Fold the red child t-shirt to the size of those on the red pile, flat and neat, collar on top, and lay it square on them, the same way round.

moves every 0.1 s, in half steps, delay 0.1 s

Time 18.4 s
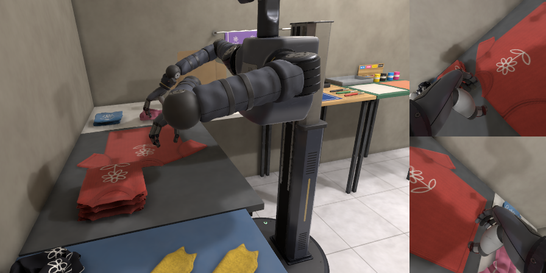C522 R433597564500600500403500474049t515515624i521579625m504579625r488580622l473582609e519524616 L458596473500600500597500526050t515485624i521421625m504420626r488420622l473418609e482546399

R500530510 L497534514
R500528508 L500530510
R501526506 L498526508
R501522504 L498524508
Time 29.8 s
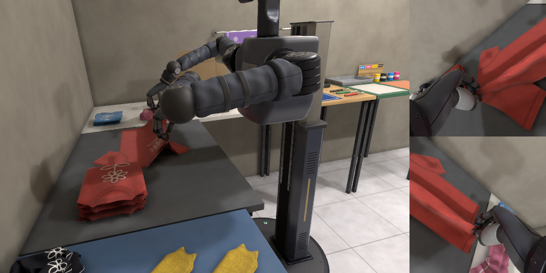C522 R433587568499600500403499475000t520547621i523561627m505551623r487550622l472552609e523519616 L457587477499600500596501526000t516456622i520441625m503443625r487448621l472446609e480535403

R500442500e508502500 L500442498e501428496
R500448500500500498500 L500448498e504438499
R498454500 L500452500e505450497
R500462500 L500460500500502498500e507454497
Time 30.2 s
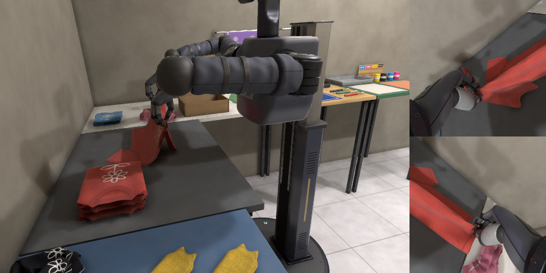C522 R433574568500600500403500474000t520547621i523561627m505551623r487550622l472552609e525519616 L457574477500600500596500526000t516456622i520441625m503443625r487448621l472446609e481521403

R500468500 L498468500e507460497
R500474500 L500476498e506472501
R498480500500500498500 L500480498
R500484500 L500484500
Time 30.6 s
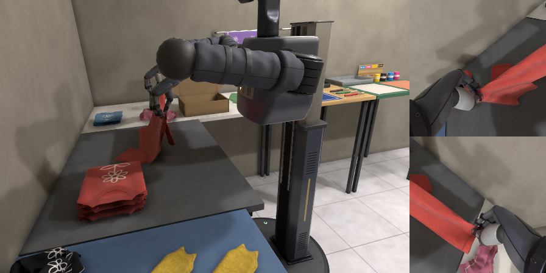C522 R433568568500600500403500474000t520547621i523561627m505551623r487550622l472552609e525519616 L457568477500600500597500525000t516456622i520441625m503443625r487448621l472446609e482514403

R500490500 L500490500
L500496500
hold
hold
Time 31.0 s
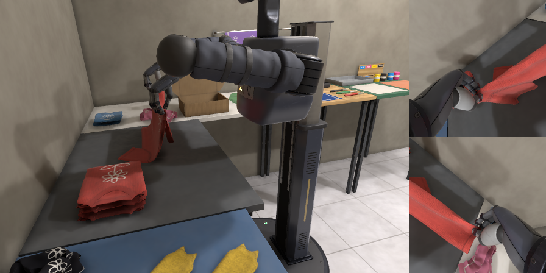C522 R433566568501600500403501474000t520547621i523561627m505551623r487550622l472552609e524520616 L457566477500600500597500525000t516456622i520441625m503443625r487448621l472446609e482514403

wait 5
R502494498 L502494498
R504490499 L504490499
R506486499 L506486499e504484501
R506482499 L506482499e508470502
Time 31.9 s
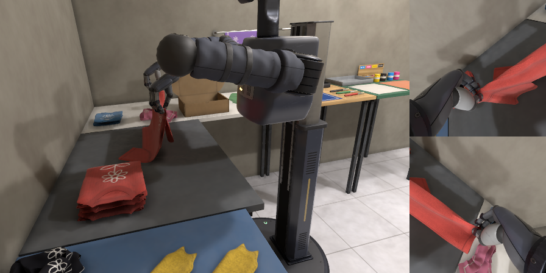C522 R433565568501600500403501474000t520547621i523561627m505551623r487550622l472552609e525519616 L458564477500600500597500525000t516456622i520441625m503443625r487448621l472446609e482512403

R508476500 L508476500e510462500
R510470500 L511470498e510468500
R513464499 L513464499e510472500
R513458497 L513460499e515462499
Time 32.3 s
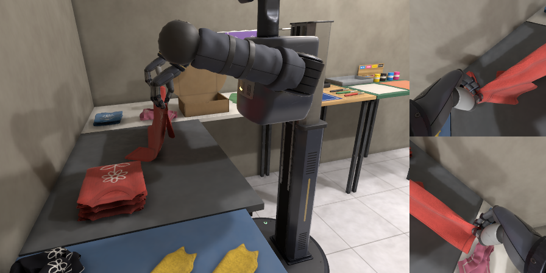C522 R435559568501600500403501474000t520547621i523561627m505551623r487550622l472552609e526519616 L460559477500600500597500526000t516456622i520441625m503443625r487448621l472446609e485505403

R515452499 L515454497e522446501
R515448499 L516448499
R515446499500500502500 L516444499e521458498
R515444499 L513444497e529448496
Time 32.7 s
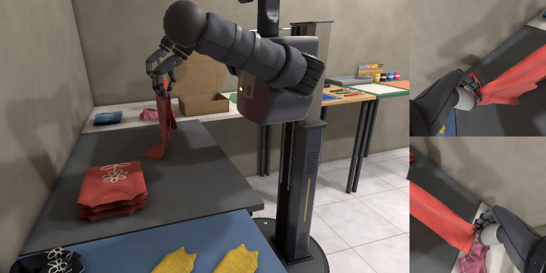C522 R439548567500600500403501474000t520547621i523561627m505551623r487550622l472552609e527519616 L463548477500600500597500525000t516456622i520441625m503443625r487448621l472446609e489494402

R515444499 L513446497500498500500e529452500
R513448497 L513448499e522466501
R511452498 L511450498e518474500
R508456500 L509456498e523468499
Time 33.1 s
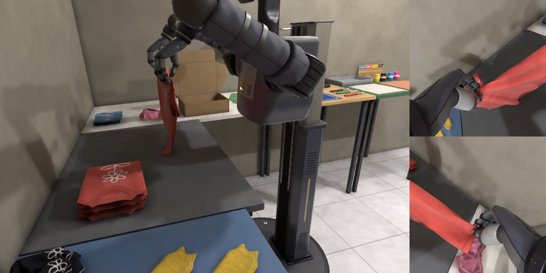C522 R442536567500600500403500474000t520547621i523561627m505551623r487550622l472552609e524521616 L466536477500600500596500526000t516456622i520441625m503443625r487448621l472446609e495486402

R506462499 L507462497e529462500
R507468497 L506468499e522472501
R505474497 L504474499e512486500
R502480498 L502480498e508492500
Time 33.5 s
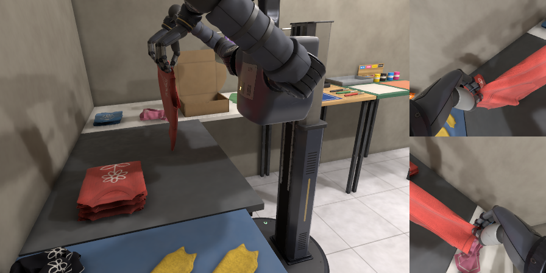C522 R443528567500600500403500474000t520547621i523561627m505551623r487550622l472552609e518523616 L467528476500600500596500526000t516456622i520441625m503443625r487448621l472446609e499480402

R500486500 L502486498
R502488500 L502488500
L502492500
hold
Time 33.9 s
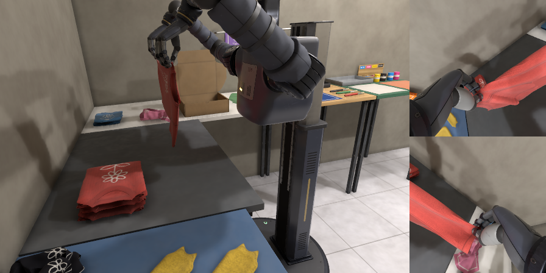C522 R443525567500600500403500474000t520547621i523561627m505551623r487550622l472552609e515524615 L468525476500600500596500526000t516456622i520441625m503443625r487448621l472446609e500479402

hold
hold
hold
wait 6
R496502497 L496502497
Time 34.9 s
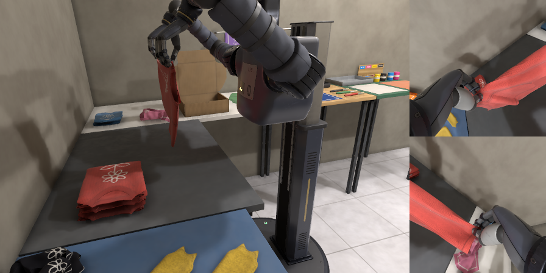C522 R443525567500600500403500474000t520547621i523561627m505551623r487550622l472552609e515524615 L468525476500600500596500526000t516456622i520441625m503443625r487448621l472446609e500479402

R493504496 L493506496
R489506496 L488508498
R486508497 L486508497
R486510497 L487510495
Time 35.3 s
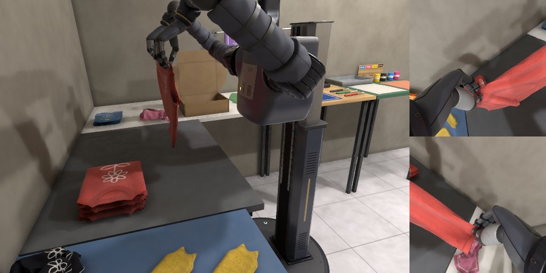C522 R441526566500600500403500474000t520547621i523561627m505551623r487550622l472552609e513525615 L465526476500600500596500526000t516456622i520441625m503443625r487448621l472446609e499480402

R485512495 L485512495
R481516494 L481516494
R477518493 L477518493
R473520492 L473520492
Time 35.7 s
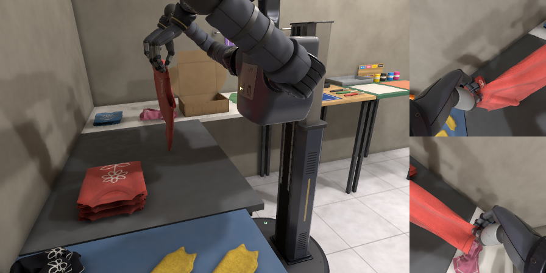C522 R437530565500600500403500474000t520547621i523561627m505551623r487550622l472552609e510527614 L461530475500600500596500526000t516456622i520441625m503443625r487448621l472446609e498482401

R471522492 L471522492
R467526491 L468526489
R463528490 L464528488
R461532490 L461532490
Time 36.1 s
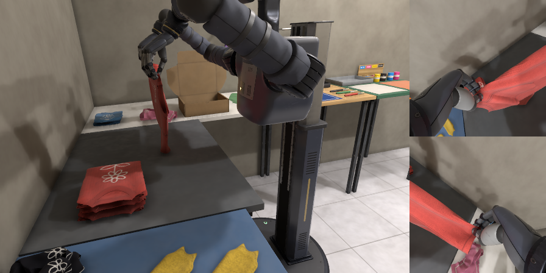C522 R430536563500600500403500474000t520547621i523561627m505551623r487550622l472552609e505530613 L454536472500600500596500526000t516456622i520441625m503443625r487448621l472446609e495487399

R459534489 L459536489
R455536489 L455536489e489520496
R454538486 L454538486e489520496
R454538486 L454538486
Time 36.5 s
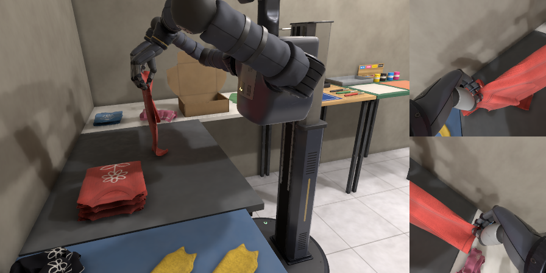C522 R420544560500600500403500474000t520547621i523561627m505551623r487550622l472552609e498535610 L444544470500600500596500526000t516456622i520441625m503443625r487448621l472446609e492492399

R454538486 L454538486
R453538488 L454538486
R453536488 L455536489
R455534489 L455536489
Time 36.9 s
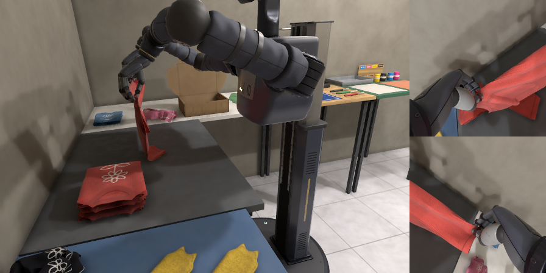C522 R409552558500600500403500474000t520547621i523561627m505551623r487550622l472552609e490541606 L434552467501600500596499526000t516456622i520441625m503443625r487448621l472446609e489498398

R457532489 L457532489
R460530488 L460530488
R464528488 L464528488e493514505
R467526491 L465526491
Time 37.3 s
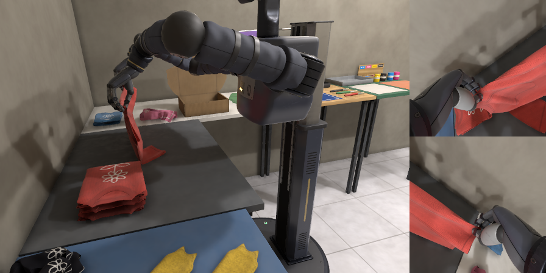C522 R400559555500600500403500474000t520547621i523561627m505551623r487550622l472552609e484545601 L424560464500600500596500526000t516456622i520441625m503443625r487448621l472446609e486503399

R469524492 L469522492
R473520492 L473520492
R477516493 L477518493
R481514494 L481514494
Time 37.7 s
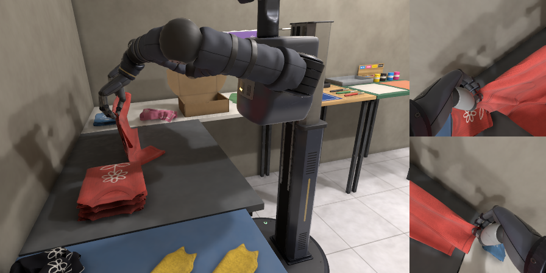C522 R394564553500600500403500474000t520547621i523561627m505551623r487550622l472552609e480548597 L418564463500600500596500526000t516456622i520441625m503443625r487448621l472446609e485507400

R483512494 L483512494
R484508497 L486510497
R486506497 L488508498
R490506498 L490506498
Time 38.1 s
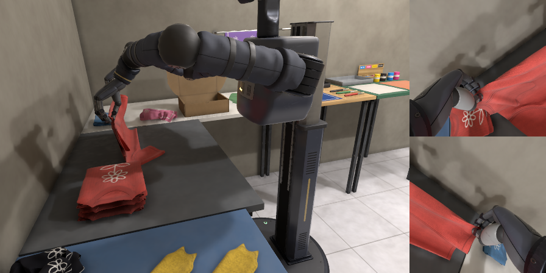C522 R390567552500600500403500474000t520547621i523561627m505551623r487550622l472552609e478549595 L414567462500600500597500526000t516456622i520441625m503443625r487448621l472446609e484509401

R492506498 L493506496
R496504497 L496504497
hold
L500498500
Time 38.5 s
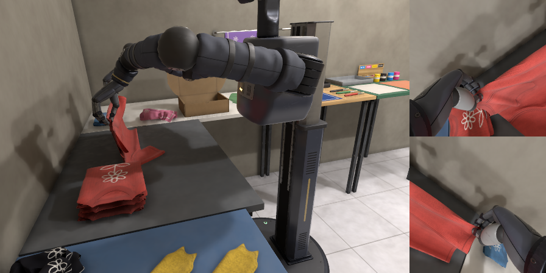C522 R389568552500600500403500474000t520547621i523561627m505551623r487550622l472552609e477550594 L413568462500600500596500526000t516456622i520441625m503443625r487448621l472446609e483510401

hold
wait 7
Re498518491
Re493528484
Re493530482
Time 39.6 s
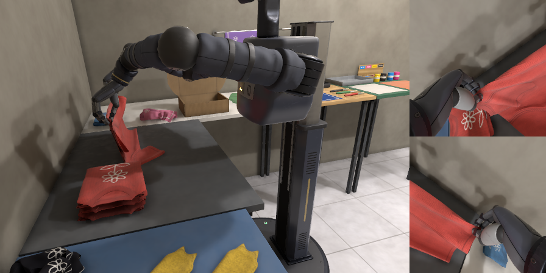C522 R389568552500600500403500474000t520547621i523561627m505551623r487550622l472552609e476553592 L413567462500600500596500526000t516456622i520441625m503443625r487448621l472446609e483510401

Re492530480
R502500500 L502502500
R506502501500500502500 L506504501500500502500
R507504504499500504500 L510504502499502504500
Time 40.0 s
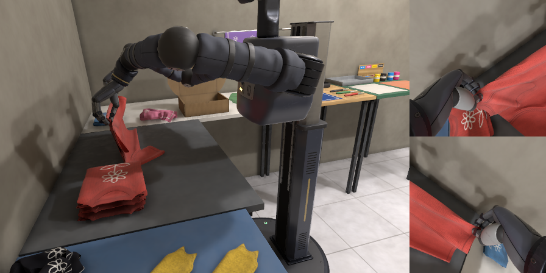C522 R389568552500600500403500474000t520547621i523561627m505551623r487550622l472552609e476557591 L413568462500600500596500526000t516456622i520441625m503443625r487448621l472446609e483510401

R509508504499500504500 L512506502499502506500
R512508502499500506500 L512508502499500506500
R512510502497500505500 L512510502499500506500
R513512505496502507500 L516512503497500505500
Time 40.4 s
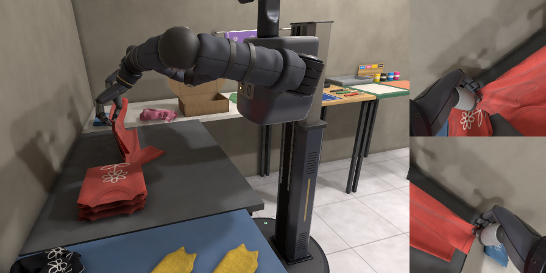C522 R391570553496600499404496474000t520547621i523561627m505551623r487550622l472552609e480558594 L416570462496600499597504526000t516456622i520441625m503443625r487448621l472446609e484510400

R518514504498500508500 L520514504496500507500e502492500
R521516506498500510500 L521516506498500510500
R521520506496500511500 L523520507498500512500
R523524507496500511500 L525526505498500512500
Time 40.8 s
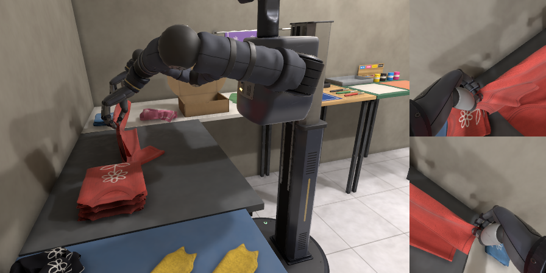C522 R395573554489599497404488475000t520548621i523561627m505551623r487550622l472552609e489558600 L420573463489599497596511525000t516456622i520441625m503443625r487448621l472446609e484510400

R525528507497500514500 L527528506495500513500
R525532507497500516500 L527530508495500515500i500524489
R525534505495500515500e557484532 L529534508495500515500
R525538507494500517500i497472487e554488526 L527538508497500516500
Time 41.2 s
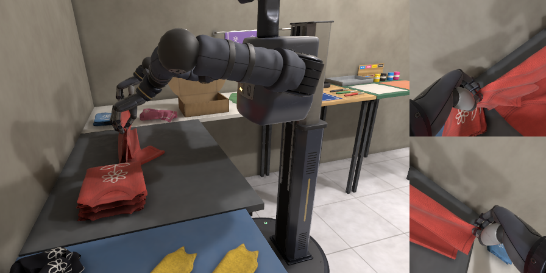C522 R400580556478597494406477475000t520548621i523561627m505551623r487550622l472552609e501555608 L425579465478597494594523525000t516456622i518441625m503443625r487448621l472446609e483512401

R523542505494500517500e553492521 L527544506496500518500
R524546503496500518500e551510513 L527546506494500519500
R523548505496500518500e551542500 L527548508494500519500
R525548507494500517500e557562491 L525546507494500519500e488554518
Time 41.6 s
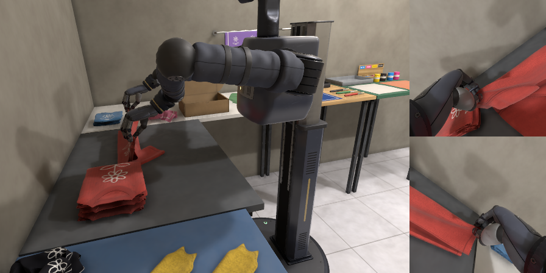C522 R404589556465593490410463476000t519548621i520561627m504551623r487550622l472552609e512558610 L431589466465593490590537523000t515456622i517441625m503443625r487448621l472446609e480519406

R527546508494500519500e560566486 L527544508494500517500e487562516
R527542508497500516500 L529540506497498516500e492550521
R529538508498500510500 L531536507498500512500e494544519
R529534508499500506500 L531532508499500506500e498546510
